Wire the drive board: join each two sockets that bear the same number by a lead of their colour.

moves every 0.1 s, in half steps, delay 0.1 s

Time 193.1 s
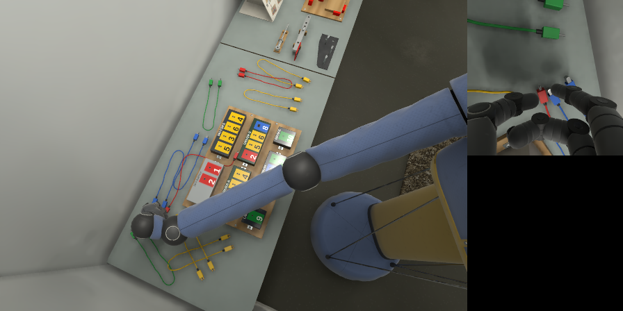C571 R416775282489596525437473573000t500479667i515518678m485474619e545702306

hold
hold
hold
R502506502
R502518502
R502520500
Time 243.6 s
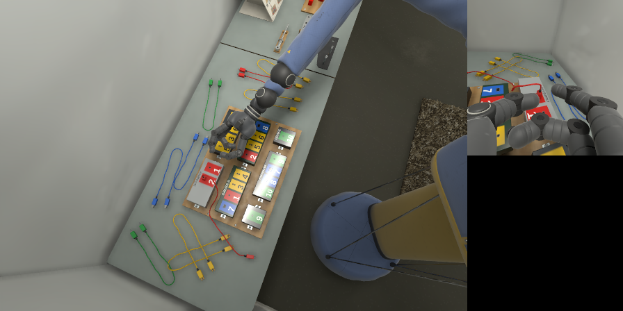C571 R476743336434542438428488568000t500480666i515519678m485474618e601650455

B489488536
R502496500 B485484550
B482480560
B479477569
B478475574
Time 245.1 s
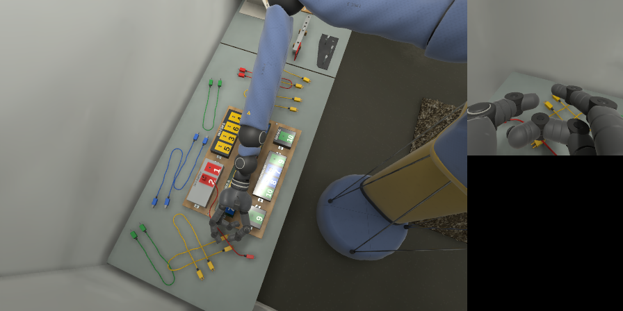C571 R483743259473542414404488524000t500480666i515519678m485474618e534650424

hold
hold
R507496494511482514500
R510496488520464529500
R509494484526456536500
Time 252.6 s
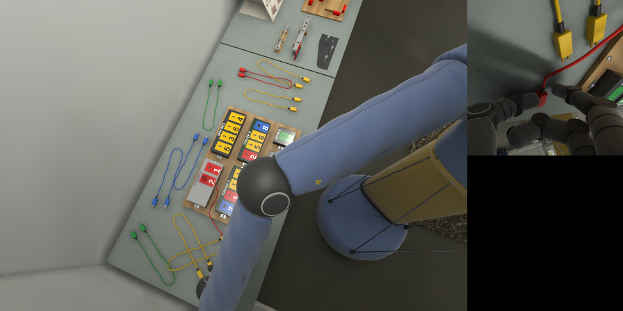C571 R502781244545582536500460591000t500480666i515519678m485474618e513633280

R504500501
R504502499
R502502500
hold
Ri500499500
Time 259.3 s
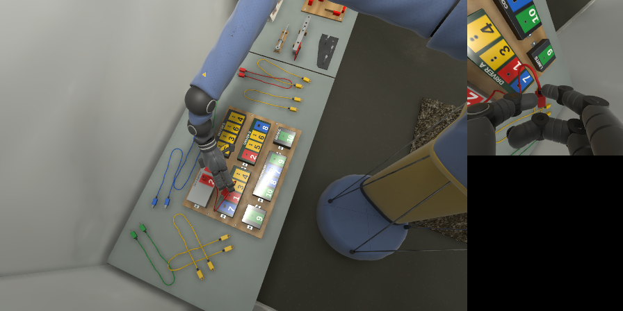C571 R482743301525573436534431435000t500478666i515503672m485474618e531625427

R495498538498558478500
R497496537496556478500
R497498537496556478500
R500500539494556479500t500497502i500502502
R502498538493556477500t500497502i500503502
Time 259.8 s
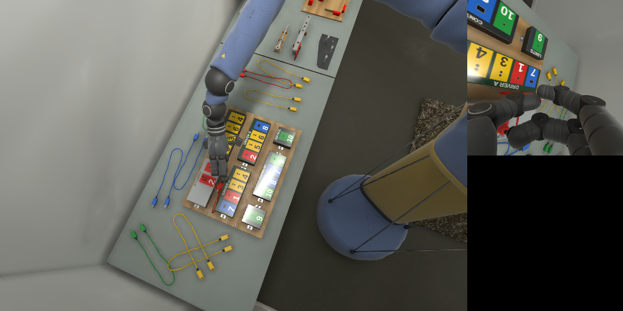C571 R479743311504569428484429432000t500483665i515497669m485474618e543622441

R502498540491556477500
R504496538489556478500
R506498540487556478500
R506498540487556478500
R510498539485556478500
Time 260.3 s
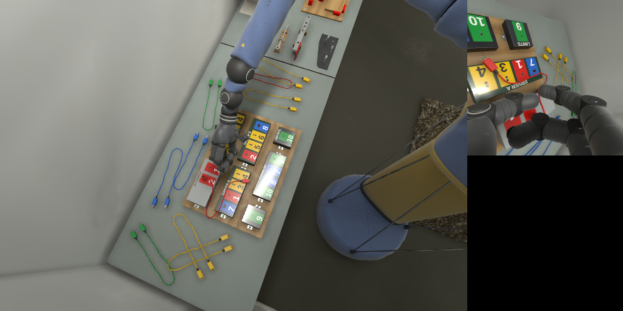C571 R478743321481565427440433456000t500480666i515499670m485474618e553616449

R514498540483556479500
R520498537481554479500
R524498538481554479500
R528498535480554482500
R532498534478554482500
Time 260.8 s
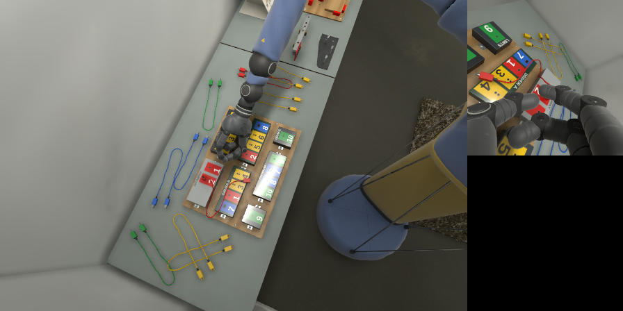C571 R481743332459562433416445501000t500480666i515499670m485474618e560612455

R537498531478552482500e524504518
R542498528476552482500
R548498527472554485500
R553502528471554486500
R554510526471552488500
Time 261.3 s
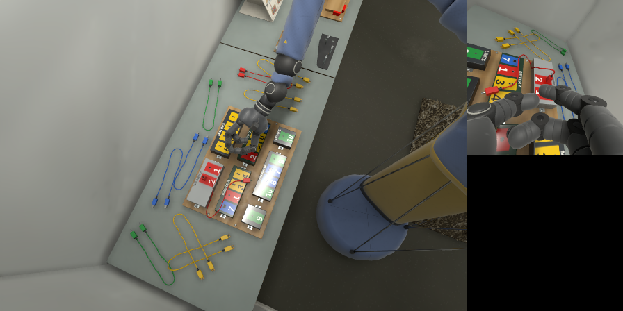C571 R489743340439558445421465550000t500480666i515500670m485474618e565611458

R552516524469552488500
R551530522467550490500
R547544519468548492500
R538558515472544493500
R526566509476536495500e425584434
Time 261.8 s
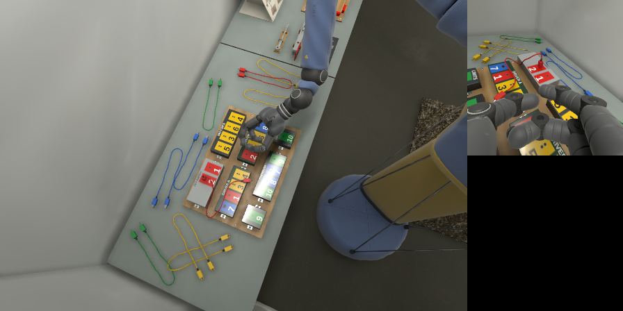C571 R501749348425553461450492586000t500480666i515500670m485474618e557619452

R515560503485522499500
R506548499
R506528499
hold
hold
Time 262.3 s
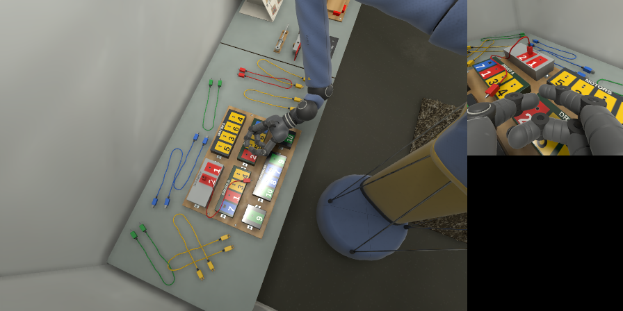C571 R504762350420551468466504594000t500480666i515500670m485474618e545634441

R504498497
hold
hold
R502498498
R502498498
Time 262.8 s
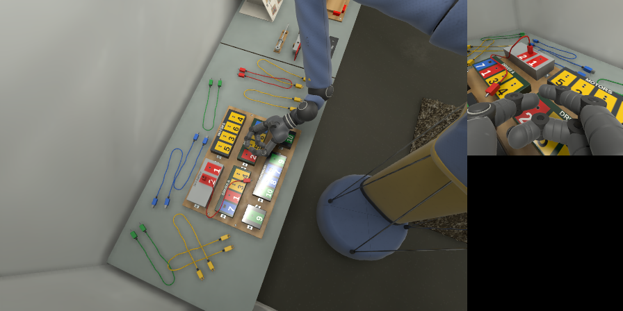C571 R505763350420551469466504594000t500480666i515500670m485474618e544634440

R502498498
hold
hold
R504470499504496501500e524472528
R502446498511488504500e542448547
R502444500522472506500
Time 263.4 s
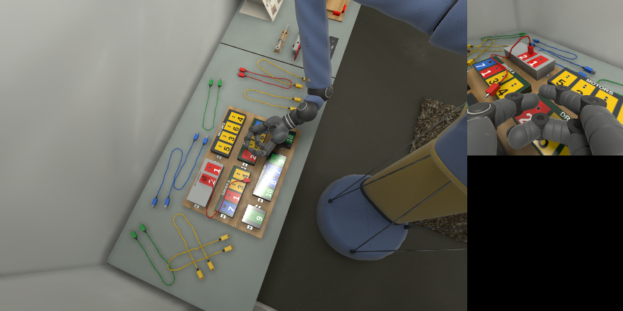C571 R504761349420551468465503594000t500480666i515500670m485474618e546633441

R502462498533458510500
R501474496537452511500
R499478494537450513500
R499480496537450513500
R499482496538448515500
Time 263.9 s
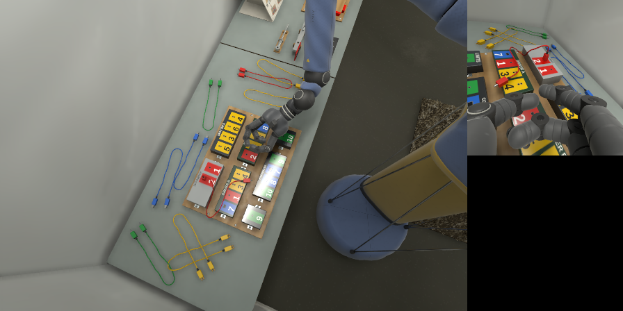C571 R504752348428554457438475574000t500480666i515500670m485474618e556618452

R499482496536448515500
R499482494536448515500e540462525
R499482494534450516500
R501484494532448516500
R499484494532448518500
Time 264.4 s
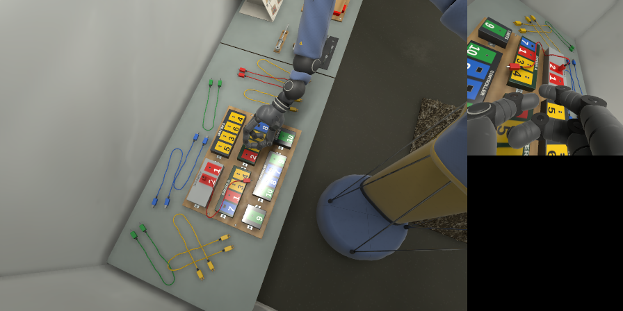C571 R504748346441560446420447528000t500480666i515500670m485474618e565608458

R498486492532448518500
R498488490530448518500
R500488490528448519500
R498488490526448519500
R498488490526448519500
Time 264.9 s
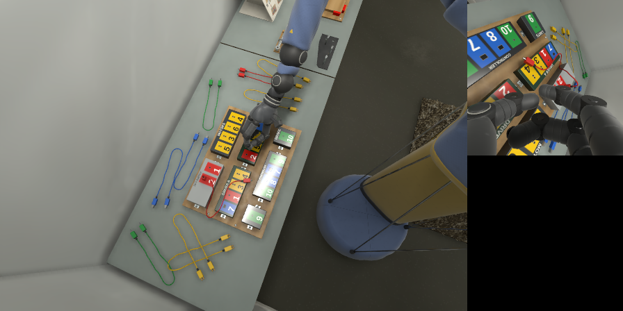C571 R503746344457567439430433476000t500480666i515500670m485474618e569602460

R498488490524446520500
R498490488524444520500e498504500
R498490488524446520500
R498490488522446520500
R500492488522446520500
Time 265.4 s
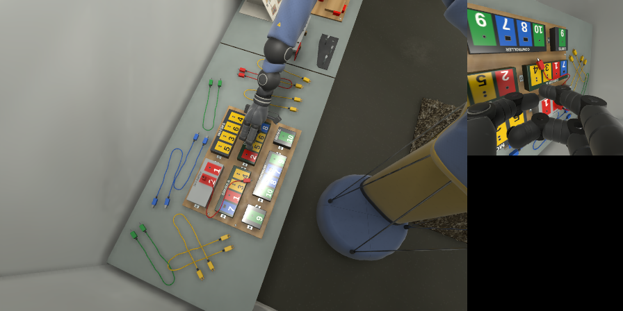C571 R502744342474574438466433434000t500480666i515500670m485474618e569602460

R498492488520444520500
R497494486520444520500
R499494486520444518500
R499494486518442519500
R497494486518442517500
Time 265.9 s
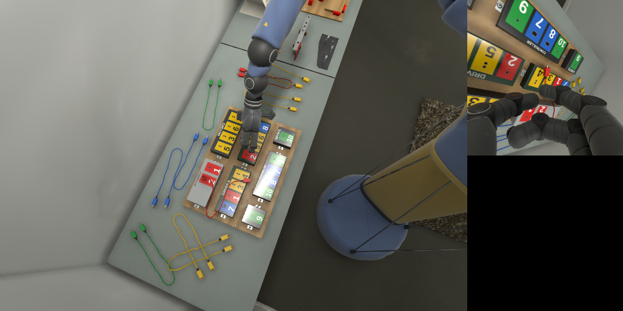C571 R502743339490581443515444418000t500480666i515500670m485474618e564604457

R499494486516442517500
R499494484515442515500
R499496486515440515500
R497496484515440515500
R499496484513442514500
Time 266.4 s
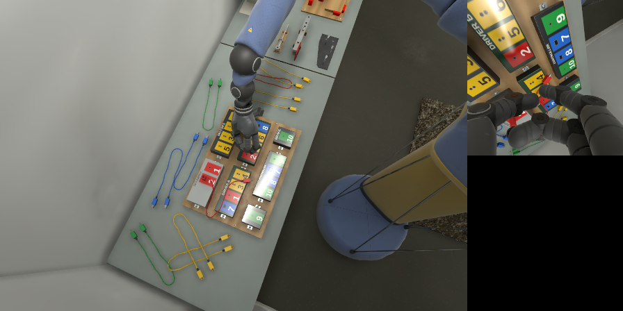C571 R501743336505588452563460434000t500480666i515500670m485474618e556611451

R499496484513440512500
R499496486512438510500
R499496484512440510500
R498496482512440510500
R498496482512440508500e446534448
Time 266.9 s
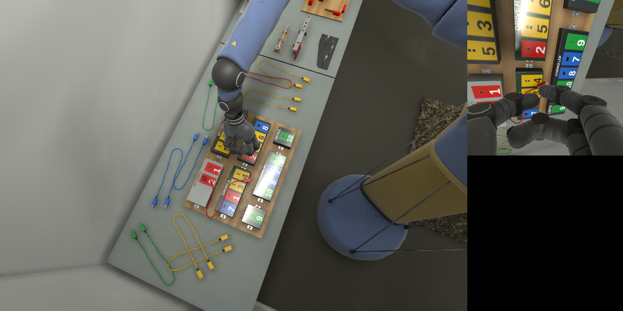C571 R500743333517593467593474474000t500480666i515500670m485474618e545620443

R499496484509444504500
R499496484509448502500
R501498485509448502500
R498496482508444500500e449522439
R499496484508446498500
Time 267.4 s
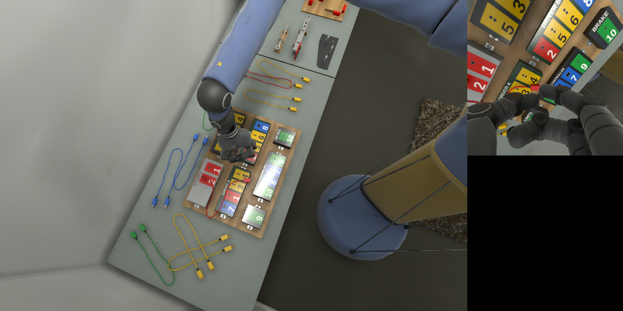C571 R500742329525595484596478520000t500480666i515500670m485474618e534627430

R499496484506456499500
R502498489506466499500
R502498491506472499500e472502461
R502496489504472497500e469486459
R502496489504472497500e467470458
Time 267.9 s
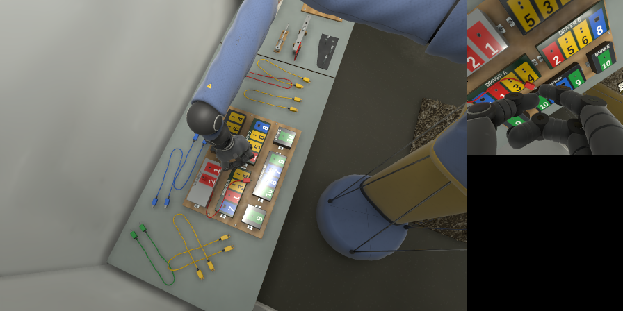C571 R499742326530595498581476553000t500480666i515500670m485474618e525630418

R502496489504472497500e464470452
R502496489503470495500e468470453
R502496487503468495500e464470446
R502496487505464493500e457462431
R501494484506458491500e452458416
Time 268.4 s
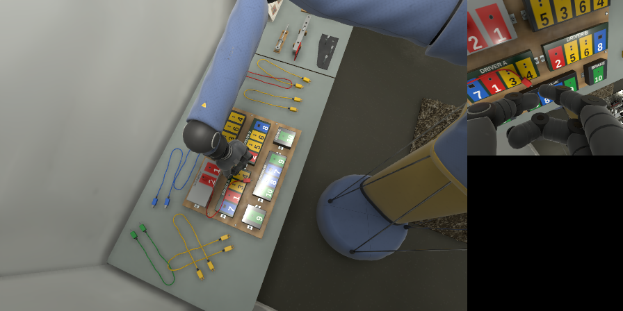C571 R499742324532594509563472572000t500480666i515500670m485474618e517622407

R498494480505450487500e449454400
R499496476505444483500e450452386
R497492474504444481500e454448375
R498490472506444478500e458448362
R498486470505448476500e465454358
